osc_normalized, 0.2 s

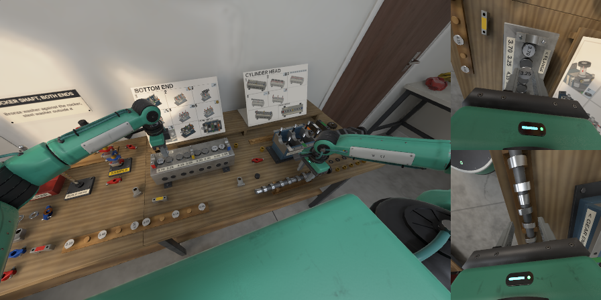R 361 -497 878, 0 0 -100, 100 -2 0, 52. L 628 84 965, 0 0 -100, 100 -3 0, 29. Base. Camera 128 -28 1478, 62 -22 -76, -33 -94 0

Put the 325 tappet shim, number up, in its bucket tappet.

[0.000, 0.000, 0.000, 0.000, 0.000, 0.000, 0.05, 0.000, -0.005, -0.071, 0.000, 0.000, 0.000, 0.61, 0.000, 0.000, 0.000]
